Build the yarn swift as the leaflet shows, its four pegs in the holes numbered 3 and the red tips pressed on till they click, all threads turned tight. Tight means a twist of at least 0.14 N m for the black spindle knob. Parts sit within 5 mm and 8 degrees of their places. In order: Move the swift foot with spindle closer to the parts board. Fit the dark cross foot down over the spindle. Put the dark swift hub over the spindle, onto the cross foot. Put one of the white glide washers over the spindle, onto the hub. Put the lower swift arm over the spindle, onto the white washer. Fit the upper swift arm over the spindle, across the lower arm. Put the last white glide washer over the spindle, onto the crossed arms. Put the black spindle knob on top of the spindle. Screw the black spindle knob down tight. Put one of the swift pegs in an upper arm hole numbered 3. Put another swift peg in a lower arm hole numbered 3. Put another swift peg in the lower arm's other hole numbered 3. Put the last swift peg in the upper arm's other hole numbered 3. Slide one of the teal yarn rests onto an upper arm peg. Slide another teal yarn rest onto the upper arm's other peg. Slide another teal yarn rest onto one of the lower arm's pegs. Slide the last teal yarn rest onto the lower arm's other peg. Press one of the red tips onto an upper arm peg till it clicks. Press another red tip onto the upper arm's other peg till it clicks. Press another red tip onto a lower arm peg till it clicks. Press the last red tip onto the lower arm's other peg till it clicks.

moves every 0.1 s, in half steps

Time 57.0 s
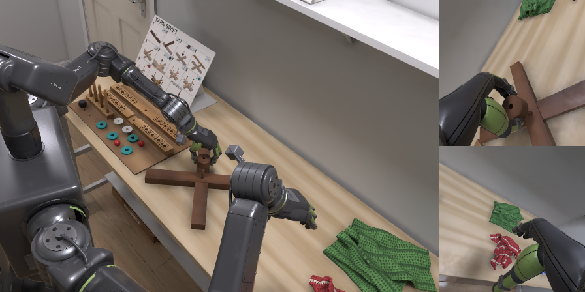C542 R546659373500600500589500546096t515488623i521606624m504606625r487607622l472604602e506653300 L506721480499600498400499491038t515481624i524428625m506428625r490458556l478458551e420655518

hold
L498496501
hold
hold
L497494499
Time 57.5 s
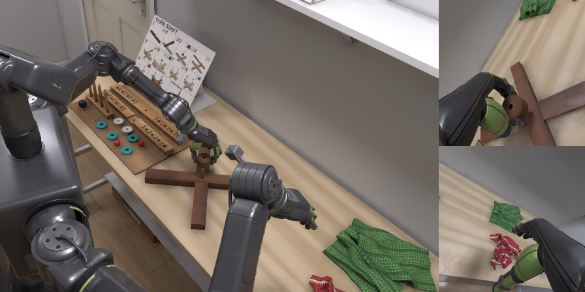C542 R546659373500600500589500546096t515488623i521606624m504606625r487607622l472604602e506653300 L506721480499600499400499491038t515481624i524428625m506428625r490458556l478458551e420655518

L497492499
L498490501
L496492502
hold
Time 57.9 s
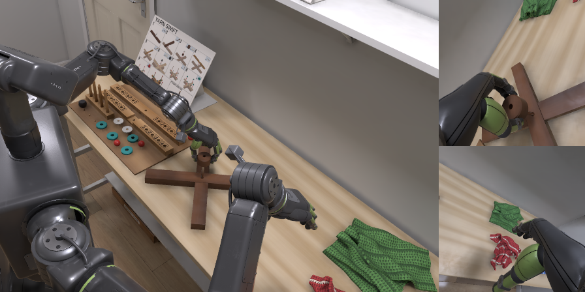C542 R546659372500600500589500546096t515488623i521606624m504606625r487607622l472604602e506653300 L506719480499600499400499491038t515481624i524428625m506428625r490458556l478458551e420654519

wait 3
L499498498
L498500496501500502500
L497504499
L498508501
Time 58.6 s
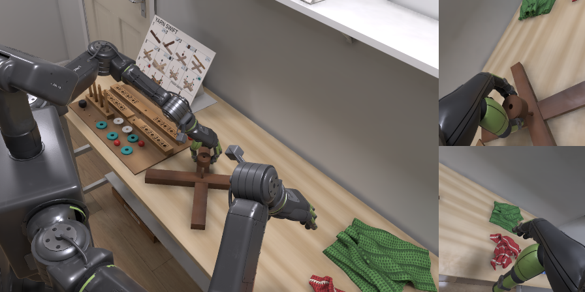C542 R546659373500600500589500546096t515488623i521606624m504606625r487607622l472604602e506653300 L506720479498600499400498491038t515481624i524428625m506428625r490458556l478458551e420654518

L498510501
L497510499
L497510499
L497510499
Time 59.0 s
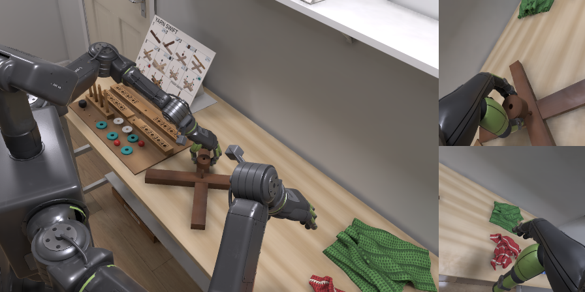C542 R546659373500600500589500546096t515488623i521606624m504606625r487607622l472604602e506653300 L506722480498600499400498491038t515481624i524428625m506428625r490458556l478458551e421655518

L497506499
hold
hold
L497508499
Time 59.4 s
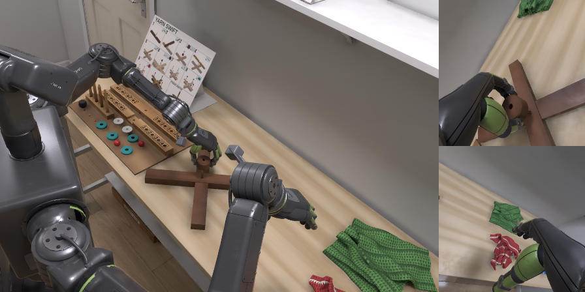C542 R546659373500600500589500546096t515488623i521606624m504606625r487607622l472604602e506653300 L506723479498600499400498491038t515481624i524428625m506428625r490458556l478458551e421656518

L497520499
L497530499
L497534499
L497536499
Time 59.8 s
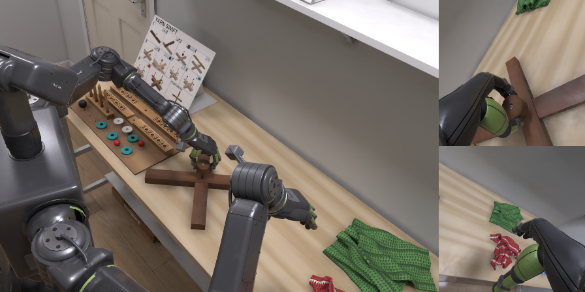C542 R546659373500600500589500546096t515488623i521606624m504606625r487607622l472604602e506653300 L506729480498600499400498491038t515481624i524428625m506428625r490458556l478458551e421659518

L497538499
L497534499
L497526499e504508498
L497516499
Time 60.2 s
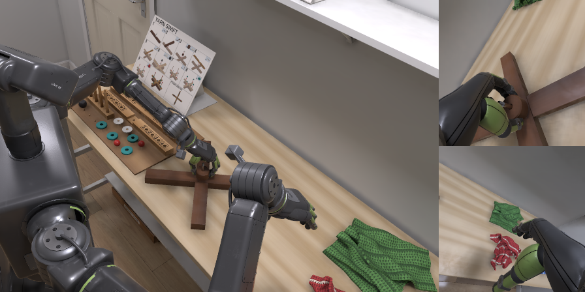C542 R546659373500600500589500546096t515488623i521606624m504606625r487607622l472604602e506653300 L506737480498600499400498491038t515481624i524428625m506428625r490458556l478458551e422663517

L497510499t503471492i498516496m499515495r500499500
L497506499t501490498i499505499m500505499
Lt500501500i500499500m500499500r500501500
Lt500503500i500497500m500497500r500501500
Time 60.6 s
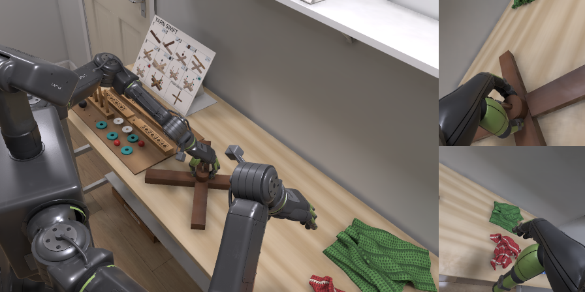C542 R546659373500600500589500546096t515488623i521606624m504606625r487607622l472604602e506653300 L506738480498600499400498491040t515482624i523427625m506427625r490458556l478458551e423664517

Lt500504500i500495500m500495500
Lt501511500i500488500m500488500r500500503l500501504
Lt500508500i500490500m500490500r500501504l500501503
Lt500505500i500494500m500494500r500501508l501502506
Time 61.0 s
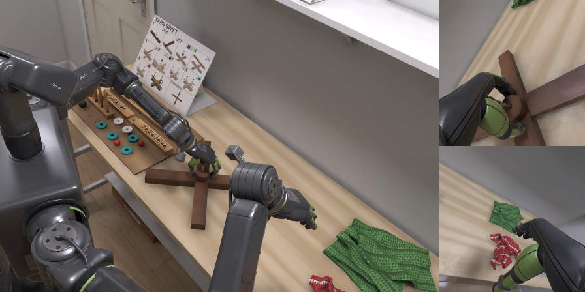C542 R546659372500600500589500546096t515488623i521606624m504606625r487607622l472604602e506653300 L506739479498600499400498491059t515491624i523417625m506416625r490459559l478459553e423664517

Lt500499500l500500503
Li500501500m500501500l500500503
Lt500499500r500500502l500500502
hold
Lr500500501
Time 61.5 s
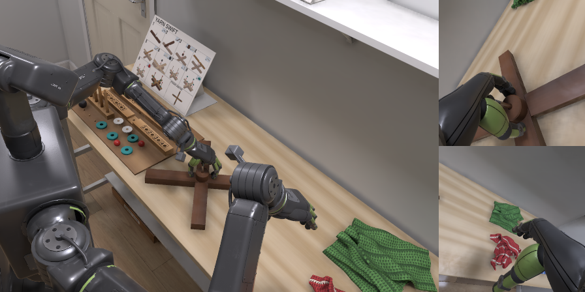C542 R546659373500600500589500546096t515488623i521606624m504606625r487607622l472604602e506653300 L506739479498600499400498491059t515490624i523416625m506416625r490460565l478460558e423664517

Ll501500501
hold
L498494501
L498480501l500501501
L497462499
L497438499
